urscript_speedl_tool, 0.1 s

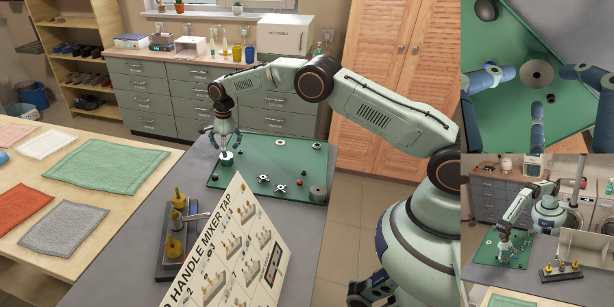R -50 670 951, -1 100 -1, 5 1 100, 60, tips 0 -38 140, 33 19 140, -33 19 140. Base. Camera 738, -3 59 81, 100 5 0

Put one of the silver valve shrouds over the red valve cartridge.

speedl(in_tool([0.000, 0.003, 0.099, 0.00, 0.00, 0.00]), a=5)
rq_move(147)
set_thumb([0.000, 0.000, 0.000])
set_index([0.000, 0.000, 0.000])
set_middle([0.000, 0.000, 0.000])
set_base([0.000, 0.000, 0.00])
